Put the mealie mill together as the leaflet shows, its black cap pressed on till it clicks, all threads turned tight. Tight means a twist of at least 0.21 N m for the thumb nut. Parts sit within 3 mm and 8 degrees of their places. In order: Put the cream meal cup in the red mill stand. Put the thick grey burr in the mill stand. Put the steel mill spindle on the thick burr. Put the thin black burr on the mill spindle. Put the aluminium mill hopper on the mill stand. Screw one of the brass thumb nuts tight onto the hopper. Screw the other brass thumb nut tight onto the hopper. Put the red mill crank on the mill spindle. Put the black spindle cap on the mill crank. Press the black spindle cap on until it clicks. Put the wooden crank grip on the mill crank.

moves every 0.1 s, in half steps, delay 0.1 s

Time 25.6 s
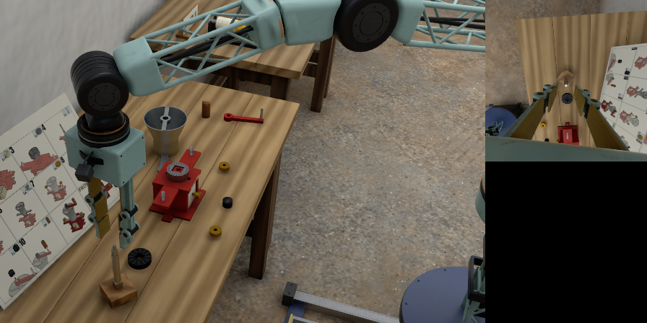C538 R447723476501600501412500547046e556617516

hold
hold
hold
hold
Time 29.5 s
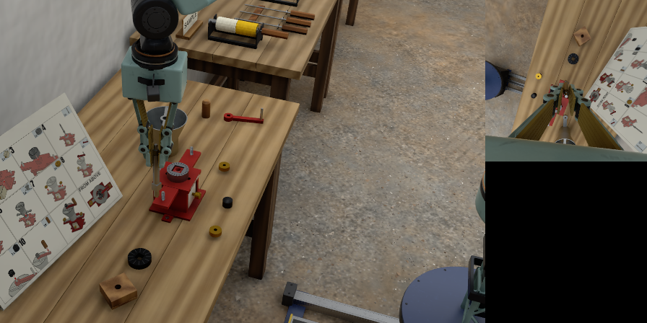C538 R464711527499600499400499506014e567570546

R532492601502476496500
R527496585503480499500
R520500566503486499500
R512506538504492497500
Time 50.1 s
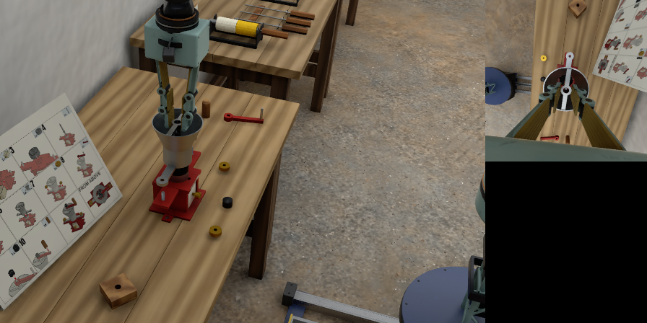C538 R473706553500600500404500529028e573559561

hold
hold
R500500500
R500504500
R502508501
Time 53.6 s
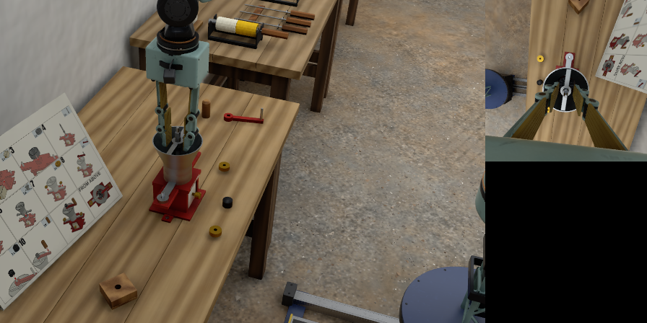C538 R473719553499600498404500529040e568565561

R502466501
R502438501500500500505
R499414502
R513418487500500500503
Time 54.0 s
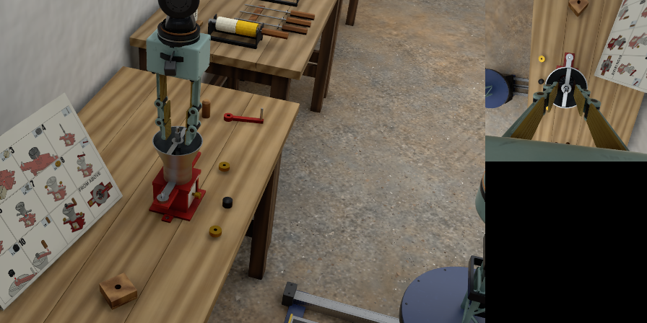C538 R473712553499600498404500529048e571561562

R541448458
R561492432
R565522425504500497500
R563546429504500497503
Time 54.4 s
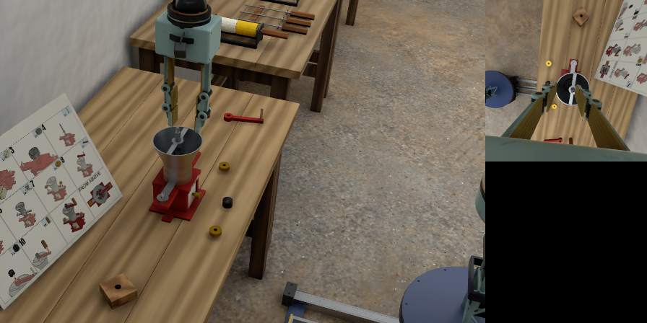C538 R480701545498600498404499529051e579551558

R559558431502500496500
R556568438
R548578446
R536590460501500498500
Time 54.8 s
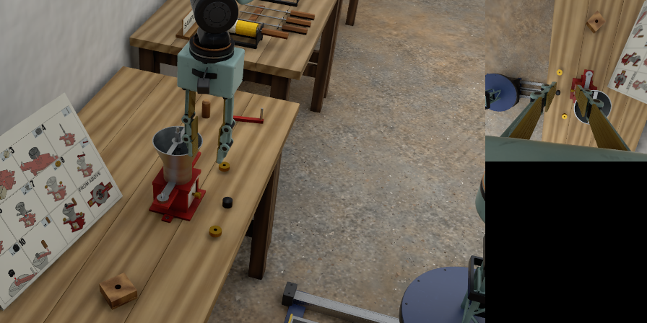C538 R492712531499600500404499529054e580551547

R521598477
R509604491
R503606499
R501594498
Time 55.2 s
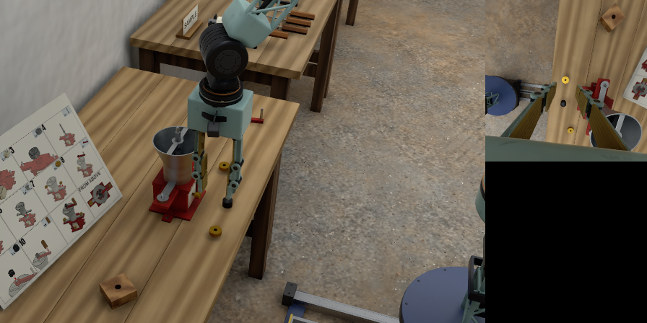C538 R497733525500600501404500530054e574561541

R500576500
R500552500
R502532501
R500520500
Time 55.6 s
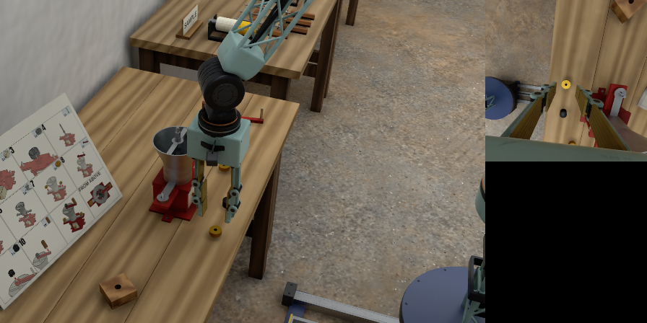C538 R497750525501600501404500529054e567572540

R500512500
R500506500
R500502500
hold
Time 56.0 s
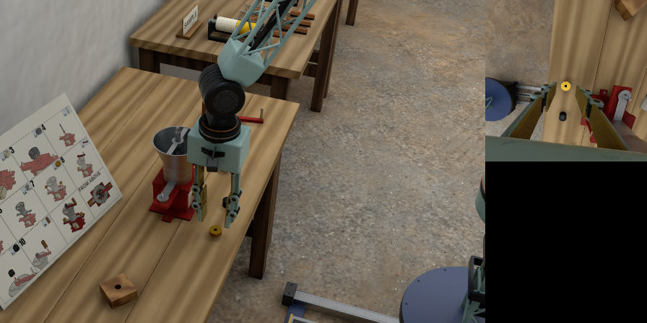C538 R497753525500600500404500529054e566573540

hold
R500514500
R500528500
R500540500
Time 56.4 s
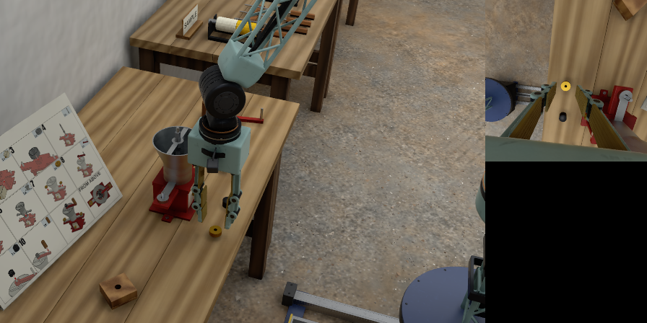C538 R497754525500600500404500529054e566574540

R500538500
R502532501
R500526500
R500512500
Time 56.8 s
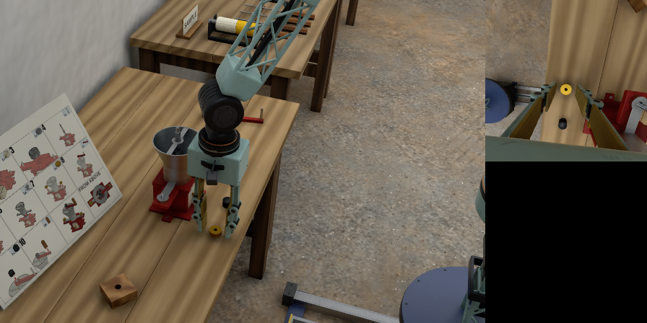C538 R498762525500600500404500529054e563580539

hold
hold
R500498500500500500466
R500500500
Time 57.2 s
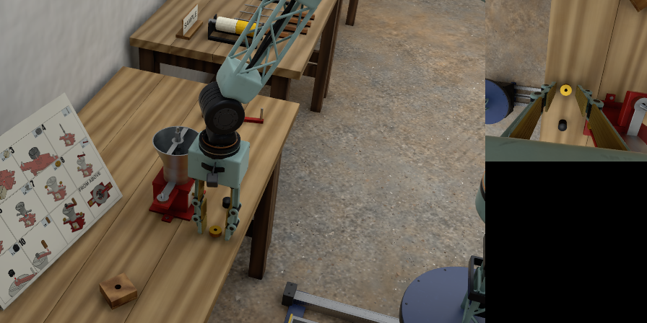C538 R498763525500600500404500529054e562581539

hold
hold
hold
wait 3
R500476500
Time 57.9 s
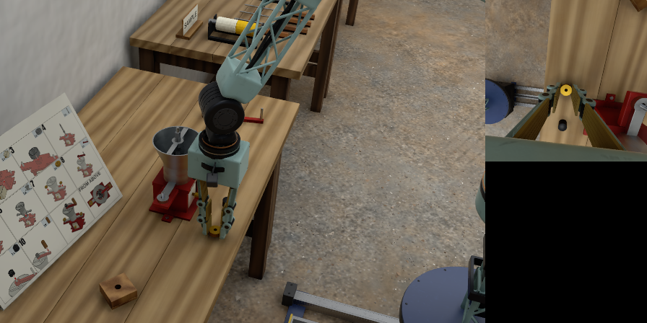C538 R498763525500600500404500529029e562581539

R500448500
R499414502
R495398502
R485388504
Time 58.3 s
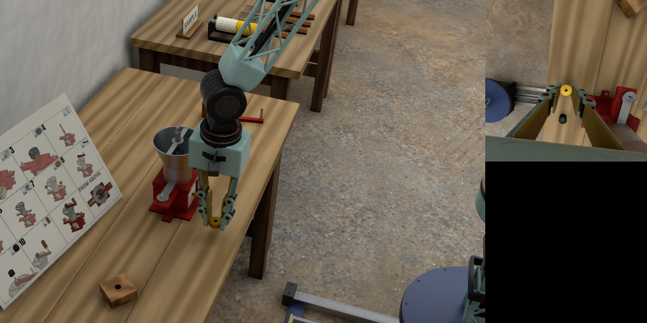C538 R497753525499600500404499529029e566573540

R469390504
R452400507
R436408511
R424416513
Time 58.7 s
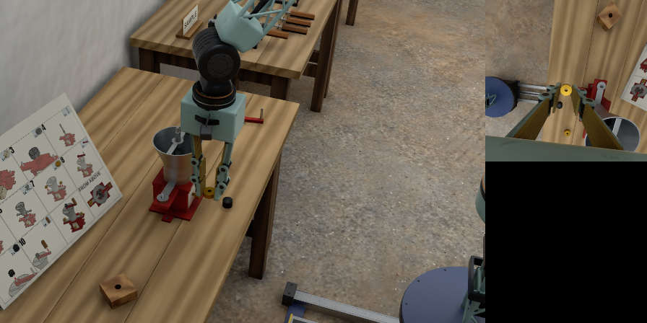C538 R492731526500600500404500529029e573562543

R417434514
R413488512
R416542511
R436574511
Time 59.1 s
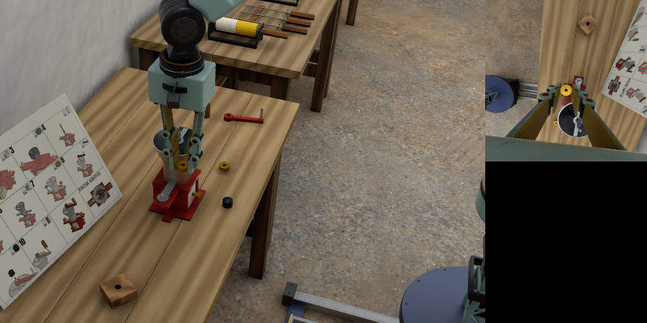C538 R476717529501600500404501529029e569566546

R461570507
R481550502
R493536501
R498520499
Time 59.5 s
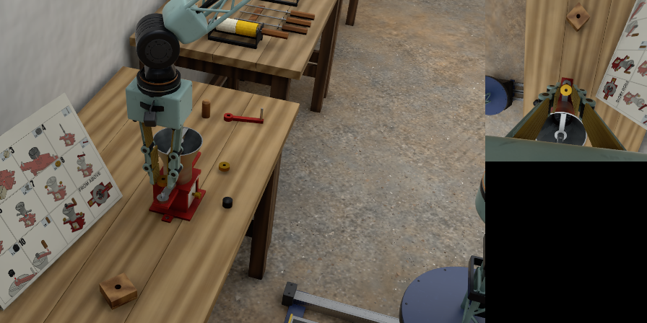C538 R466731531501600500404501530029e561580547

R500510500
hold
R500502500
hold
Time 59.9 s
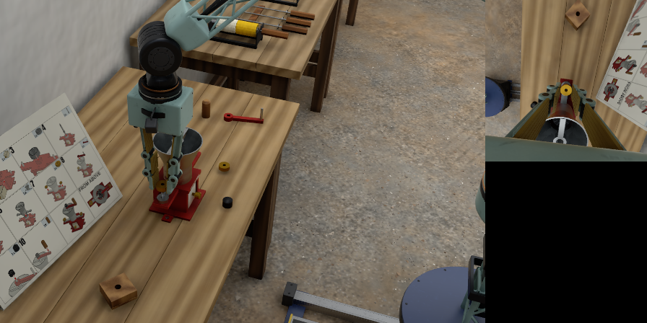C538 R466734531500600500404500529029e561581546

hold
hold
R500502500
R500508500
R500510500
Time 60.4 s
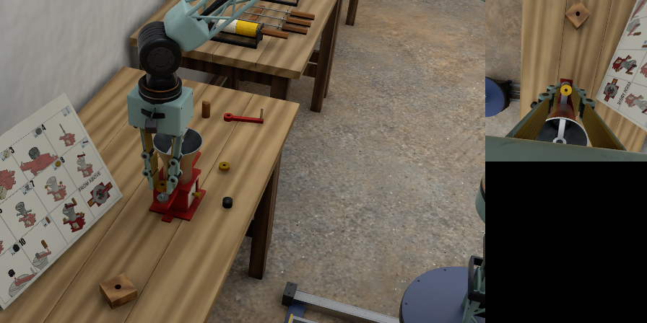C538 R466734531500600500404500529029e561581546

R501510498
R501508498
R500510500
R500510500
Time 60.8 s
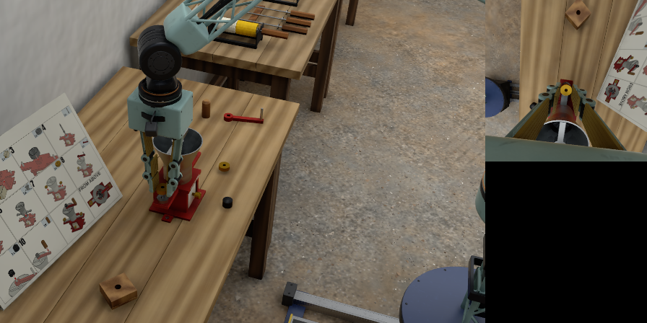C538 R466736530500600500404500529029e560583546

R500510500
R500508500
R500508500
R500506500
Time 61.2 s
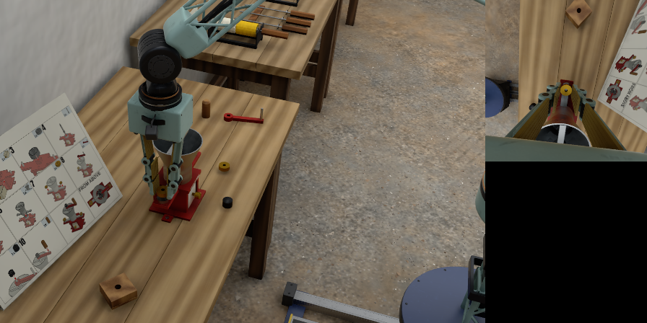C538 R466738530500600500404500529029e559584546

R500500500
hold
hold
hold
hold
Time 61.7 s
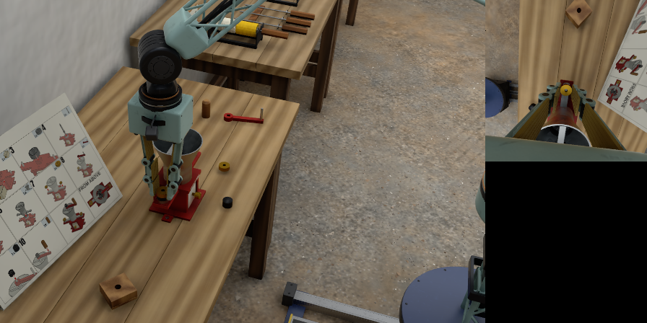C538 R466738530500600500404500529029e559584546

hold
R500500500500500500510
R500500500500500500505
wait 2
R497500501
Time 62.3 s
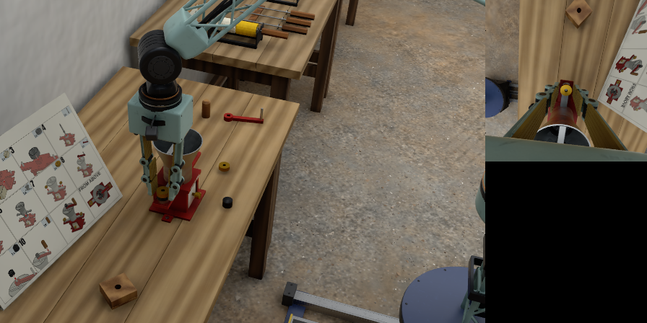C538 R466739530500600500404500529035e559584546

R489504504
R485506499
R483506480
R487504469
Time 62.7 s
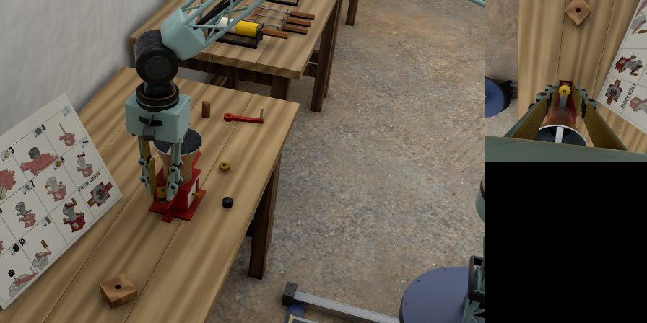C538 R465739530501600500404501529037e559586546

R505502473
R521502499
R529500541
R520500564
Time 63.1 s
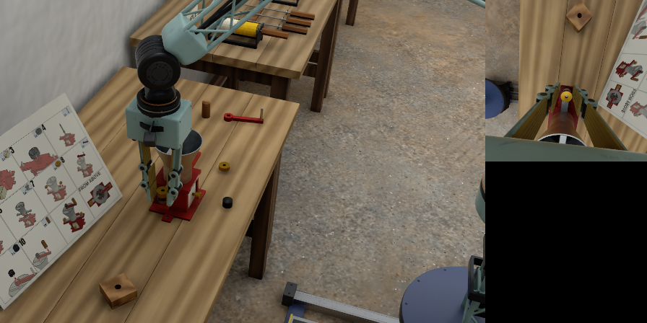C538 R466739527500600501404500529036e559586544

R502498550
R480498508499500497500
R469502460
R478502437
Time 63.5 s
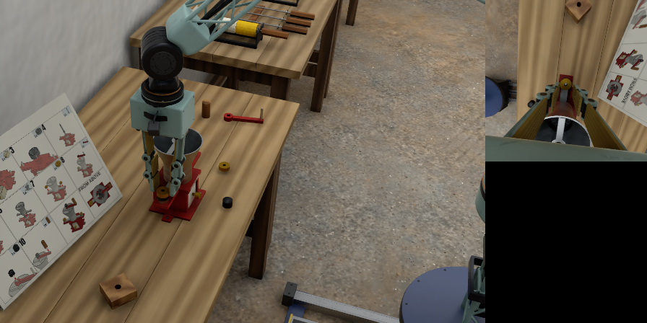C538 R466739534501600499404501529037e559583549

R497502452
R520500492
R529500541
R520500562
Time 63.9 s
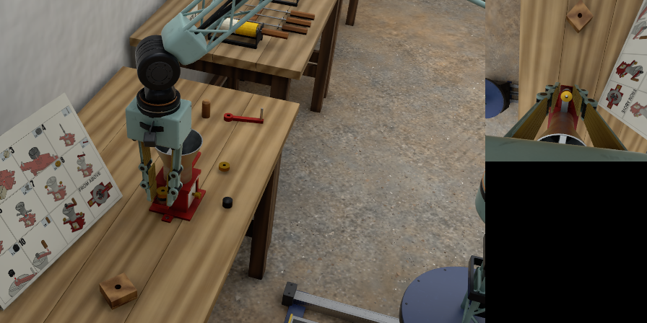C538 R466739527500600500404500529037e559586544

R500498549
R479498507
R469502460
R477502439
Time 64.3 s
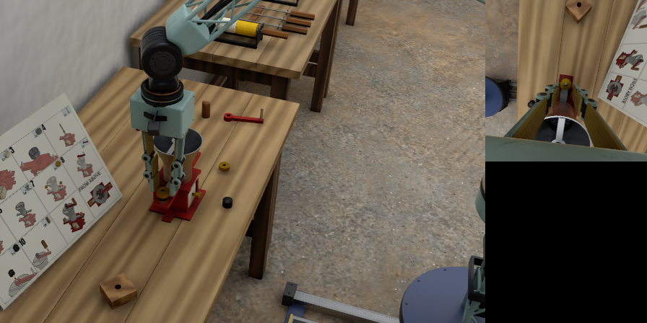C538 R466739534501600499404501529037e559583549

R499502453
R520500492
R529500539
R520498564
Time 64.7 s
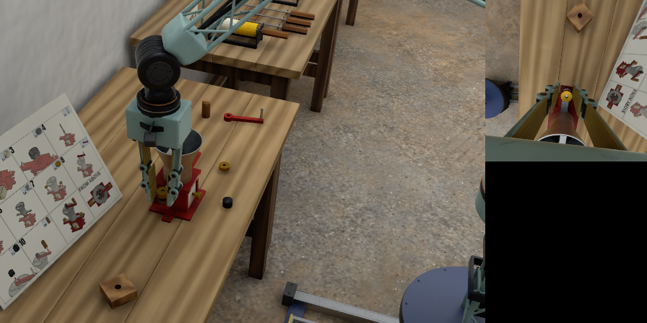C538 R466739526500600500404500529036e559586544

R500498549
R479496507
R469500460
R478502437
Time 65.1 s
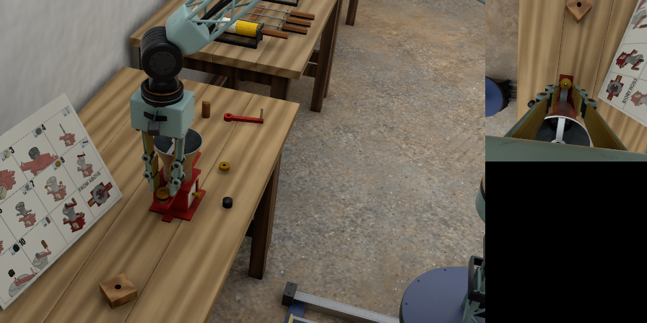C538 R466739534501600499404501529037e559583549

R499502453
R520500492
R529498539
R520498562
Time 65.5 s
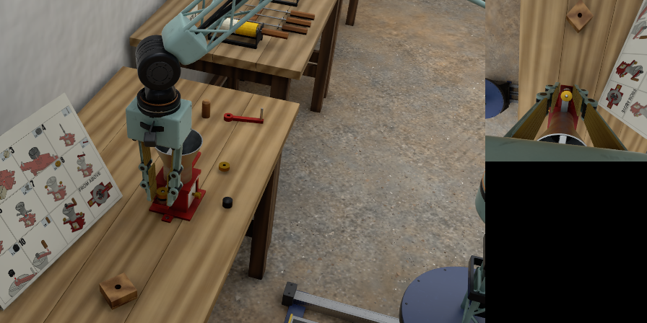C538 R466739527500600500404500529037e559585544

R500498549
R479500507
R470502458
R478502437
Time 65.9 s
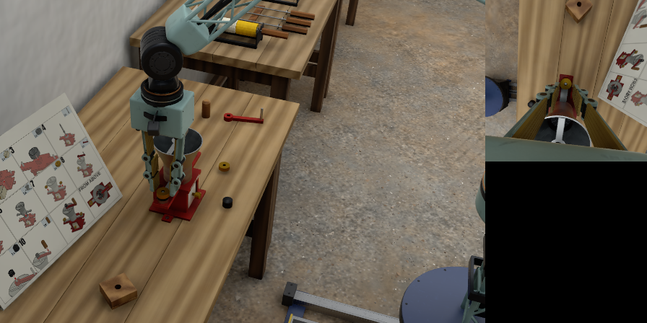C538 R466739534501600499404501529037e559584549

R497500452
R520498492
R529498539
R520500562
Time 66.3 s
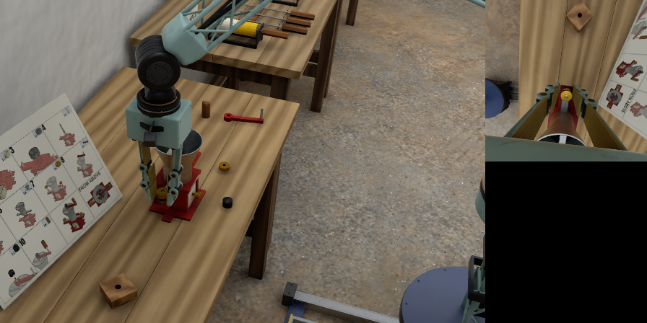C538 R466739527500600500404500529037e559586544

R500500549
R479500507
R469500460
R479500440
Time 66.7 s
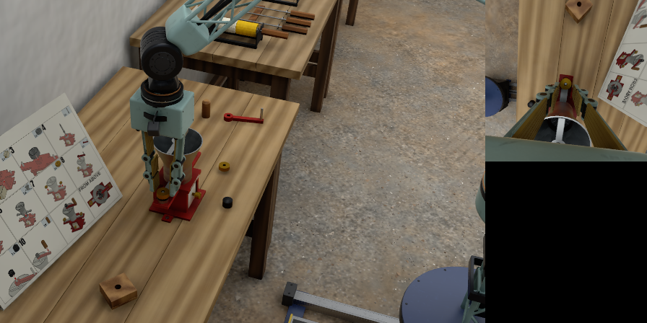C538 R466739534501600499404501529037e559584549

R499500457
R518500487
R518500500
hold
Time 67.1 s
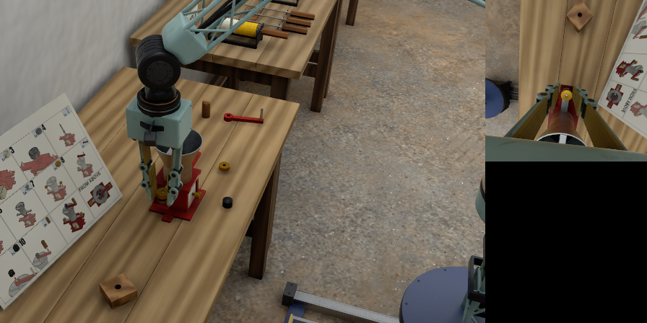C538 R466739527500600500404500529036e559586544

hold
R514500530
R520500555
R507498553
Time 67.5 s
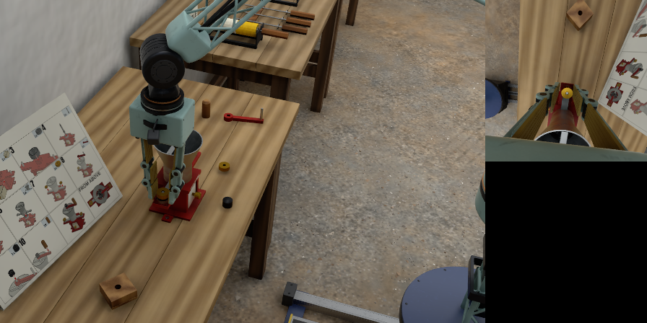C538 R467739530499600500404499529037e560583545

R484498519
R470500471
R474502440
R491502446
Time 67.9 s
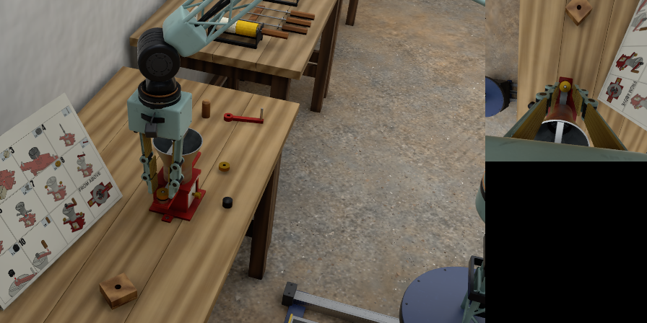C538 R465739531501600499404502529037e559585548

R513502478
R529500528
R526498560
R508498555
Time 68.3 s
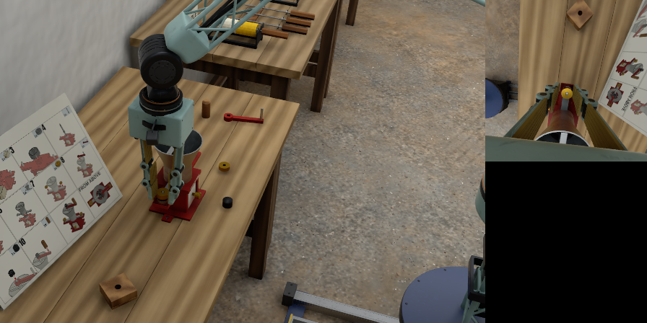C538 R467740530499600500404499529037e560584545

R486498524
R471502474
R474502440
R489500441
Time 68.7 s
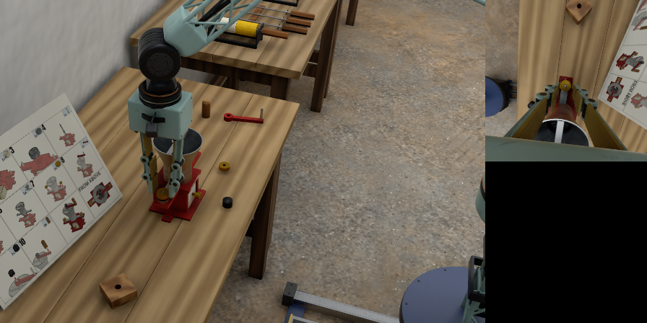C538 R465739532501600499404501529037e559585548

R513500471
R528500525
R525498562
R508498560
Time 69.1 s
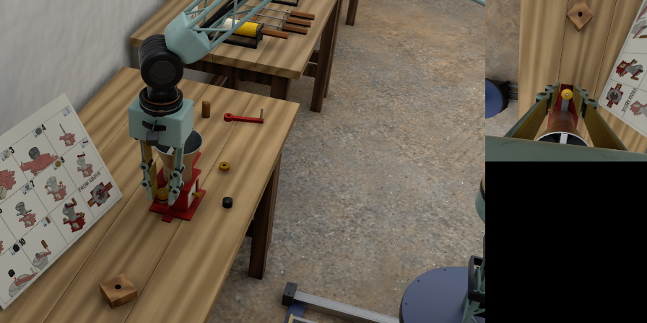C538 R467739529499600500404499528037e560584544

R486498529
R471500474
R473504437
R489500441
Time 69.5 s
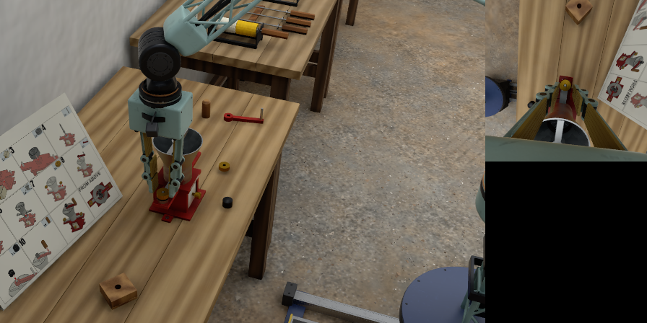C538 R465739532501600499404501529038e559585549

R513500473
R528500525
R525498562
R507500557
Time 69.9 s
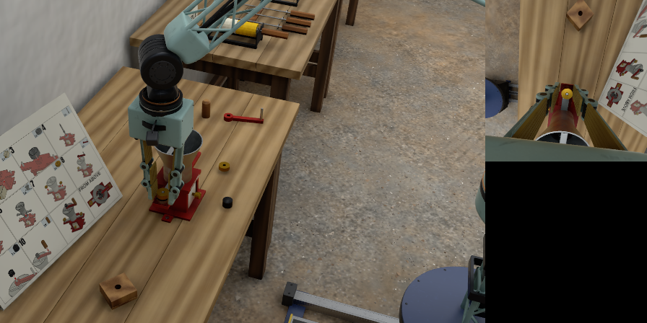C538 R467739529499600501404499529037e560584544

R485500526
R471502472
R473500442
R488500462
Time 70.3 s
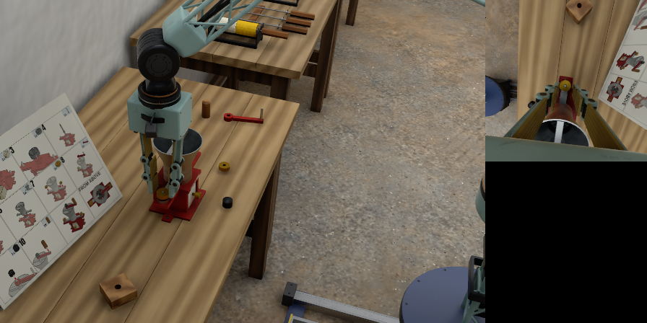C538 R465739532502600500404502529037e559585548

R506502501499502506483
R512498520
hold
R501500498
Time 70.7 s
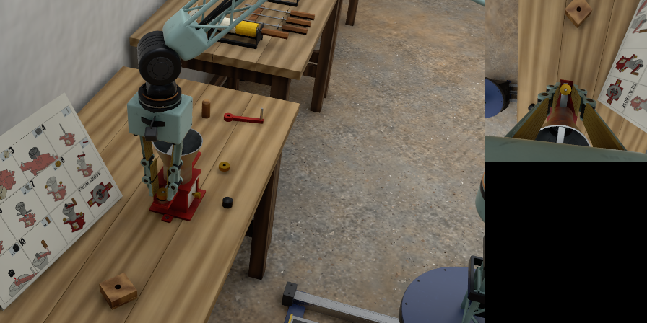C538 R466739531500600500404500529029e559585546

hold
hold
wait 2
R498500499500514500500
R498500499500528500500
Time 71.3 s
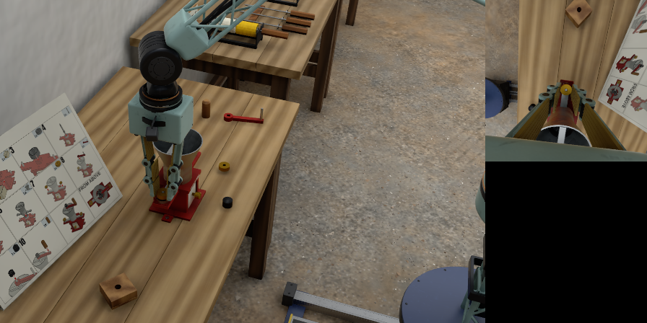C538 R466739531500600500405500530029e559584546

R498500499500536500500
R498500499500538500500
R500500500500538500500
R499500502500536500500
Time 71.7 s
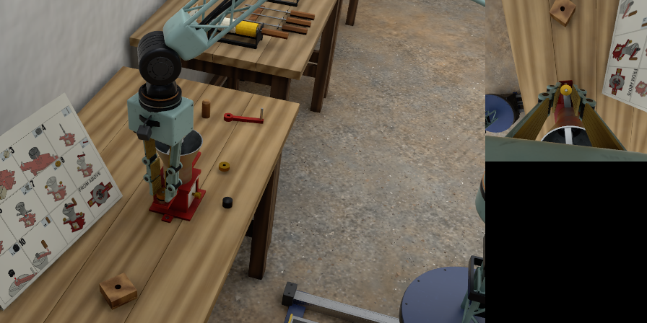C538 R466739530501600500415501552030e559585546

R500500500499524502500
hold
hold
R497500501501500498513
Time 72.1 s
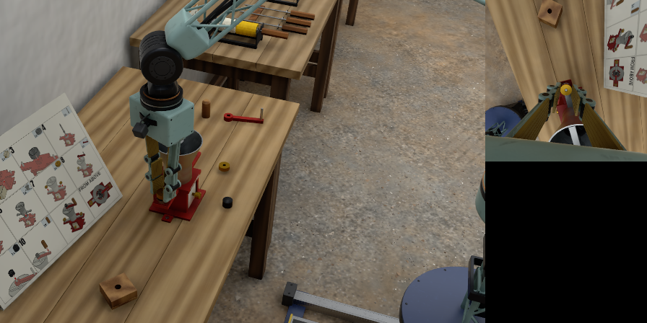C538 R466739531500600499423500564029e559584547

hold
hold
R503500499
R503496499
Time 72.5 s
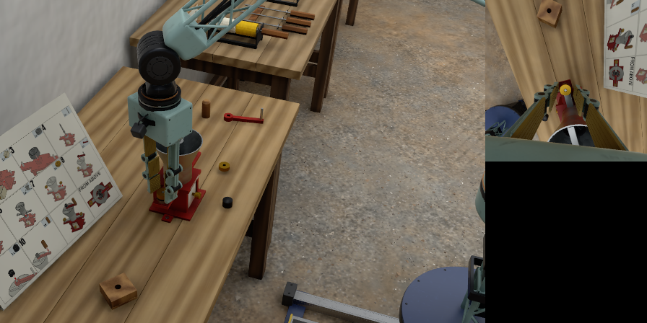C538 R466739531500600500423500564042e559585547

R500476500
R500452500500500500504
R500422500
R500404500500500500506
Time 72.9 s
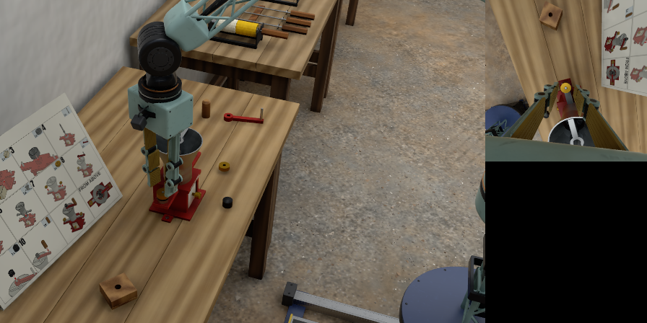C538 R466732531500600500423500564042e561581547

R500392500
R501392503
R508396515501498498500
R520402532501496498503
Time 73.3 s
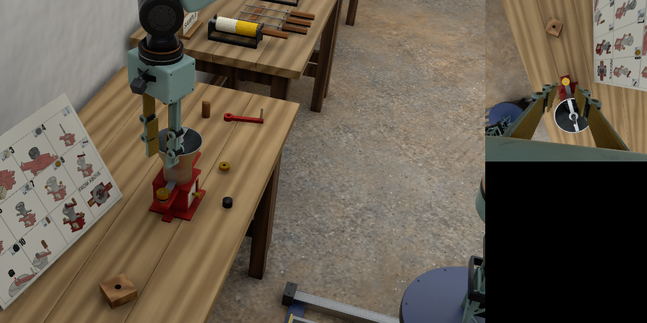C538 R466710531499600500423499564048e567569548

R533420555501496498500
R544442573499494497500
R552468589499494497500
R554488592499492497500
